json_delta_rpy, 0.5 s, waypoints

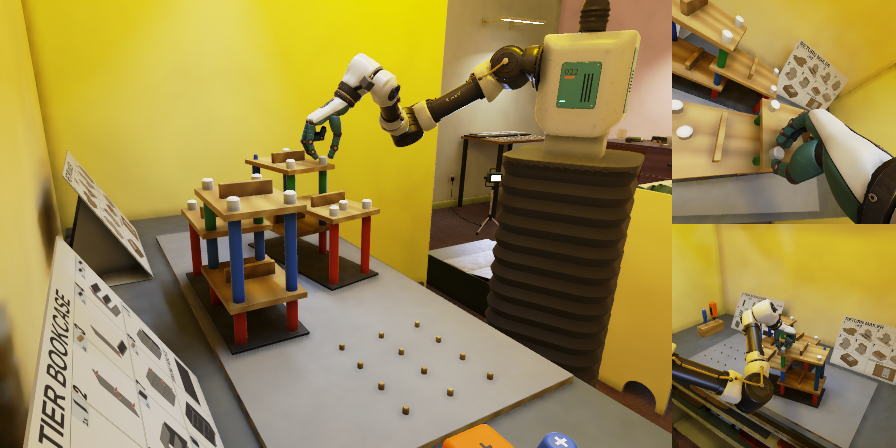R 448 -502 285, 0 0 -100, 74 -68 0, 24, tips 15 27 124, 23 66 126, 6 67 125, -10 41 66, -22 39 60. Base. Camera 1352 179 450, -78 -55 -30, -58 82 1

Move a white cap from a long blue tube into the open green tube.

{"arm": {"position": {"x": -0.5, "y": 0.1, "z": -8.1}, "rotation": {"roll": 0.1, "pitch": 0.0, "yaw": 0.0}, "grip": 0.13, "thumb": {"thumb_x": 0.0, "thumb_y": 5.0, "thumb_z": 0.0}, "index": {"index_x": 0.1, "index_y": -7.2, "index_z": 0.1}, "middle": {"middle_x": 0.0, "middle_y": -7.1, "middle_z": 0.1}, "ring": {"ring_x": 0.0, "ring_y": 0.1, "ring_z": -0.6}, "little": {"little_x": 0.3, "little_y": -0.2, "little_z": -0.6}}, "base": {"forward": 0.0, "left": -0.1, "turn_left": 0.0}}
